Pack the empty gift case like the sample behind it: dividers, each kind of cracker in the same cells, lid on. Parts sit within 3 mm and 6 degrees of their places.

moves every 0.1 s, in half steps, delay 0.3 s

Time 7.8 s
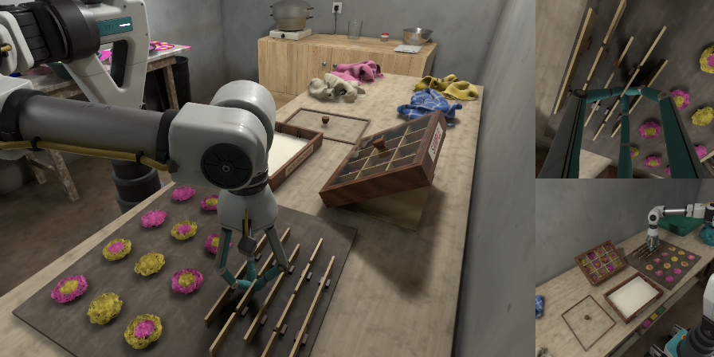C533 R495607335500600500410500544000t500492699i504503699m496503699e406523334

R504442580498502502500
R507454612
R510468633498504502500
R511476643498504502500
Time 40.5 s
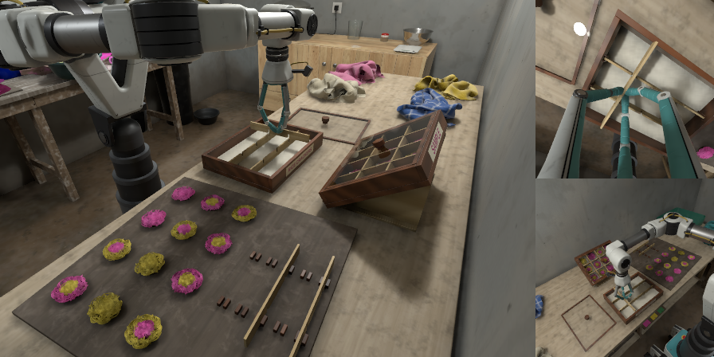C533 R509600467502600502448502415000t500492699i503504699m495504698e462519390

R500522502500500500500
R500516502
hold
hold
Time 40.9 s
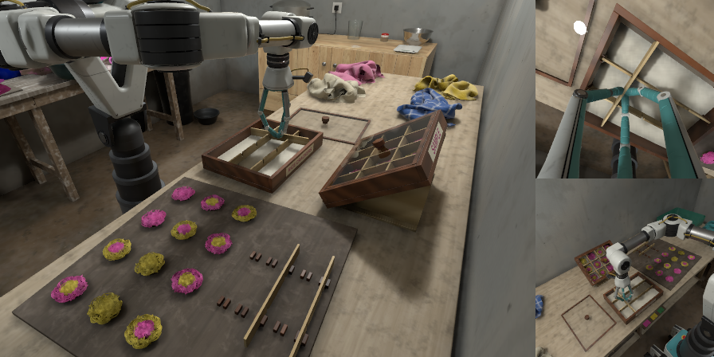C533 R509604467501600502448503415000t500492699i503504699m495504698e462522390

Rm520487490
hold
hold
Rt500509497i490493496m510493496
Rt500501500i500500501m500500501
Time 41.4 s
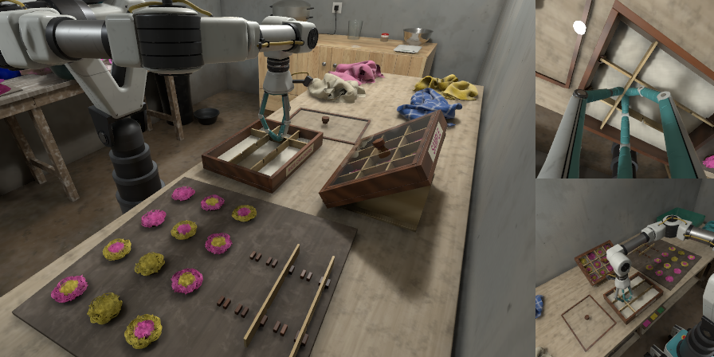C533 R510606467501600503448503415003t500491699i505505700m494505699e462523390

Rt500499500i501500500m499500500
Rt500498500i501500500m499500500
Rt500498499i501500499m499500499
Rt500498499i502501499m498501499
Rt500494500i509504499m494503500
Rt500495501i509504500m494502501
Ri506502501m495502501
hold
R500490502
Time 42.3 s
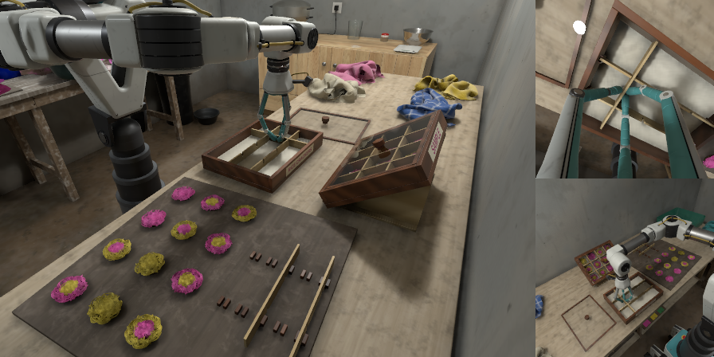C533 R509607467501600503448503415010t500487699i508507699m491506698e462523390

R500474502m499500500
R499456496
R498440484500504500500
R496442461500512500500
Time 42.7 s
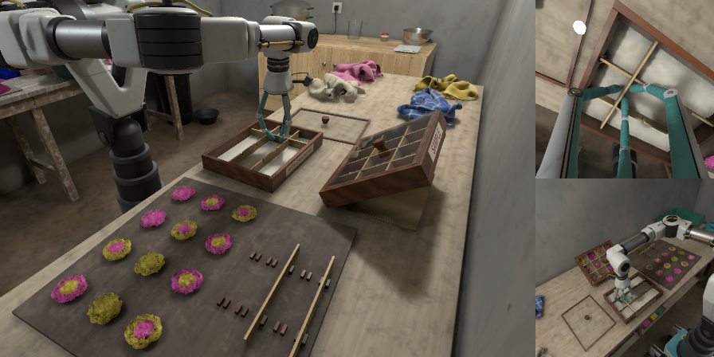C533 R510606467501600503448503415020t500484699i514509700m486508699e462523390

R496456433500522502500
R495474402500532502500
R494484380500540502500e454482414
R494490366498544502500e445486407
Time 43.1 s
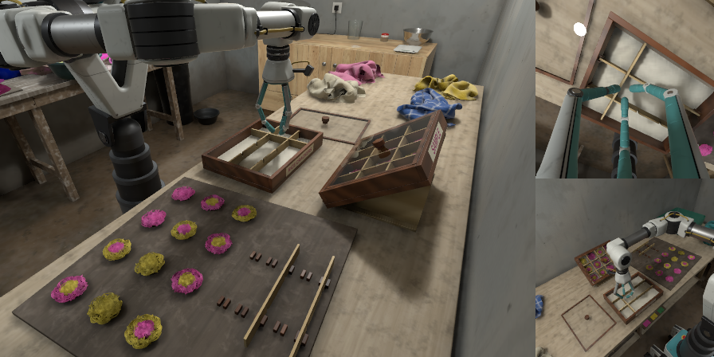C533 R509597462501600502443503418020t500484699i514509700m486508699e460517386

R493490359498546502500e439490406
R493492357498546502500e435492409
R493490357500546500500e432496413
R493490359500546500500
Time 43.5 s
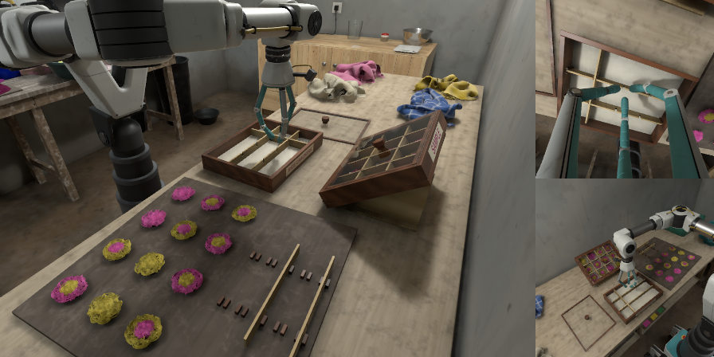C533 R508595441501600502426502433020t500484699i514509700m486508699e452515371

R493490359498546502500
R495492358498548502500
R495490358498548502500
R493492357498546502500
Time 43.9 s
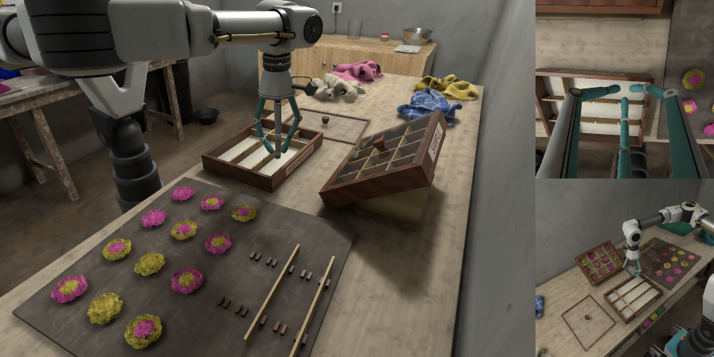C533 R508594421501600502413502452020t500484699i514509700m486508699e443514360

R493490357498546502500
R493490357498546502500
R495490358498546500500
R495490358498546500500
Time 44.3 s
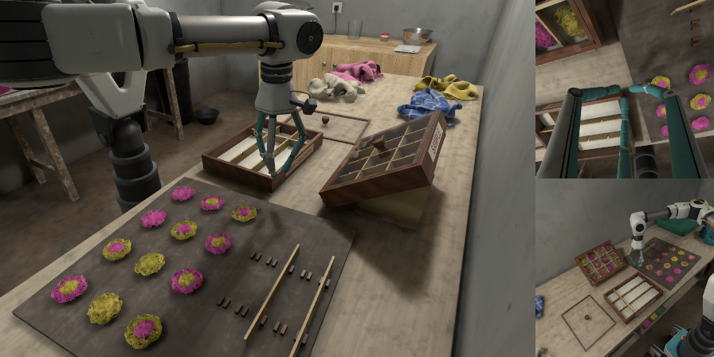C533 R507593394501600501402501479020t500484699i514509700m486508699e430514348

R493490357498546500500
R493490357500546502500e461496478
R493490359500546502500e466496483
R495490362498546500500e476498486
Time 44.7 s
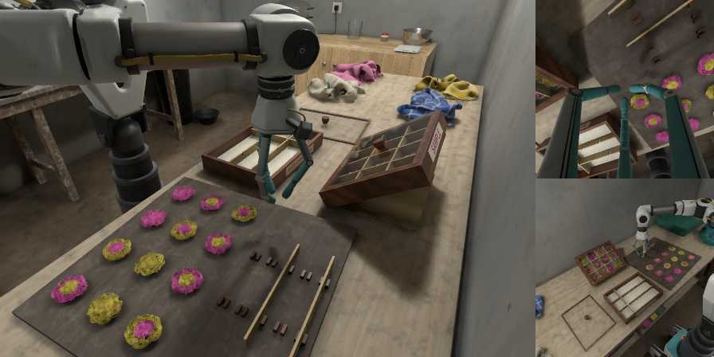C533 R506591370501600501400501505020t500484699i514509700m486508699e421515342

R495490370498544500500
R495500386498538500500
R495514410498530500500
R497530441498520500500
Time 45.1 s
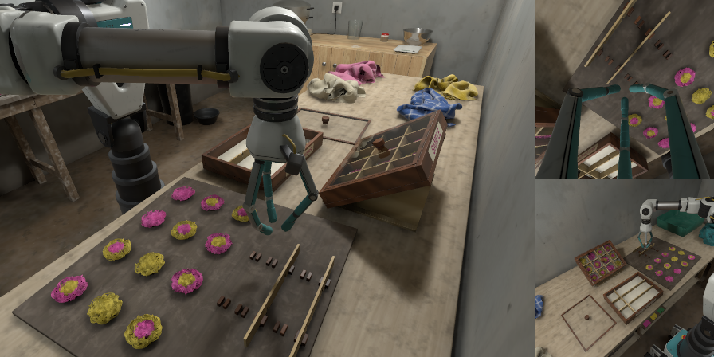C533 R505590347500600501405500531020t500484699i514509700m486508699e415514339

R497540469
R498536488
R498524498
hold
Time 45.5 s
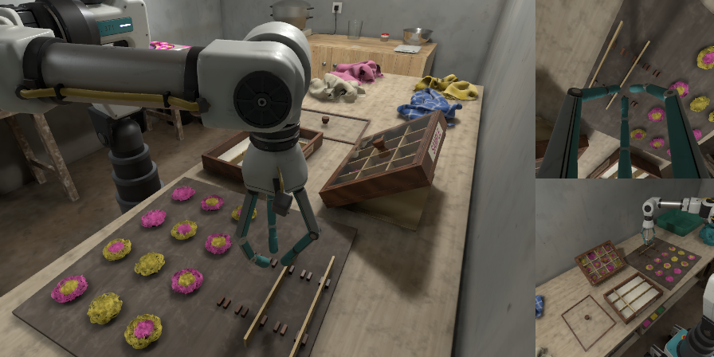C533 R504593335500600501410500543020t500484699i514509700m486508699e415516338

hold
hold
hold
hold
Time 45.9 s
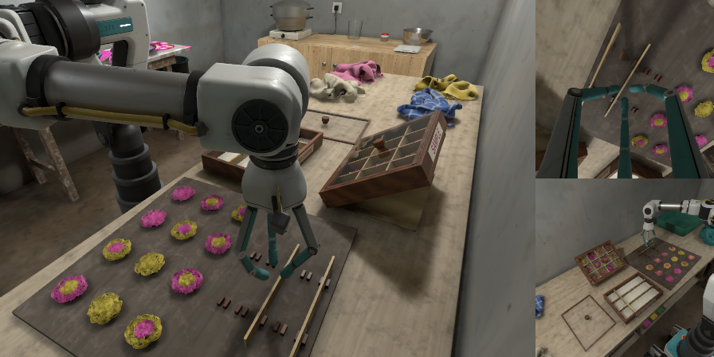C533 R504597334500600500410500544020t500484699i514509700m486508699e414518338

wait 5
R499496504
hold
hold
R499510504
R499524504
R500536502
R498542502
R498540502
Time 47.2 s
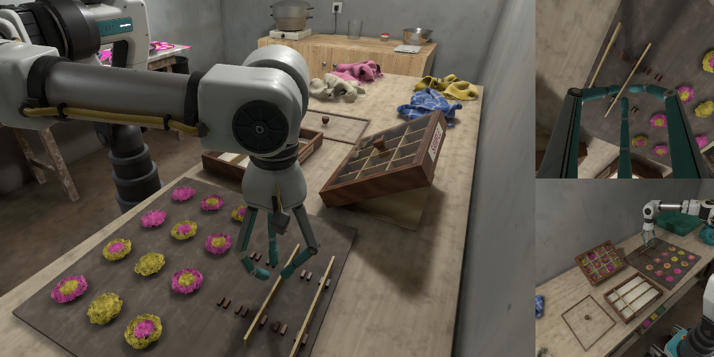C533 R504598334500600500410500544020t500484699i514509700m486508699e414518338

R498534502
R500522502
hold
R499500504
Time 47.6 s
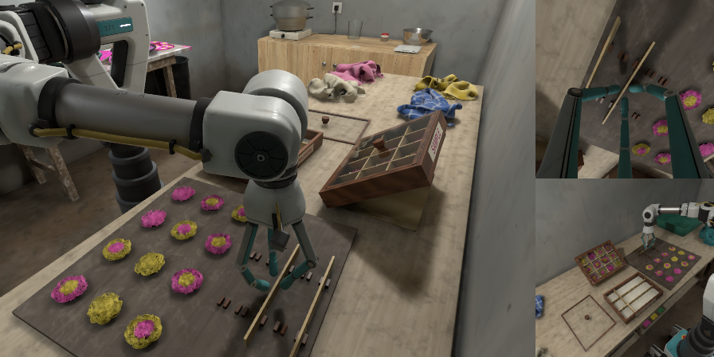C533 R504605334500600500410500544020t500484699i514509700m486508699e415521338

hold
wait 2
Rt500505500i496497500m504498500
hold
Rt500505500i496497500m504498500
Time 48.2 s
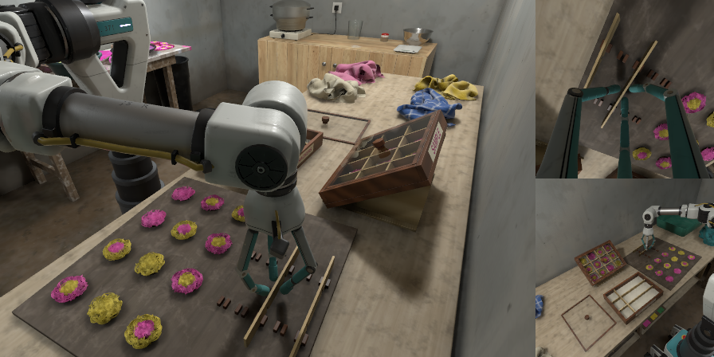C533 R504607334500600500410500544020t500484699i514509700m486508699e415523338

Rt500505500i495497500m504497500
Rt500505500m504497500
Rt500501500i499499500m504497500
Rt500499500m505497500
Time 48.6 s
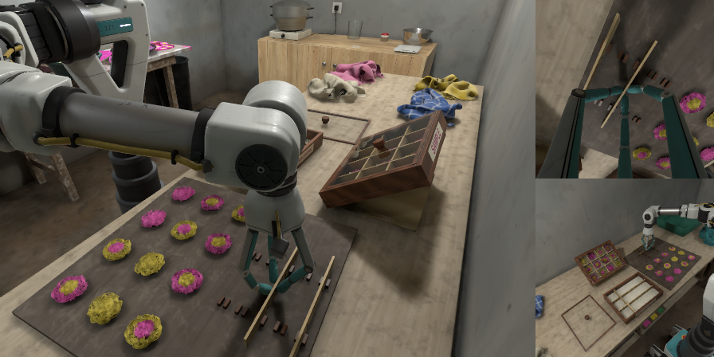C533 R504607334500600500410500544009t500489699i510506700m490506699e415523338

Rm505497499
Rt500506498i494496498m504497498
Rt500514495i486492494m510493495
Rt500520492i479488490m517488491
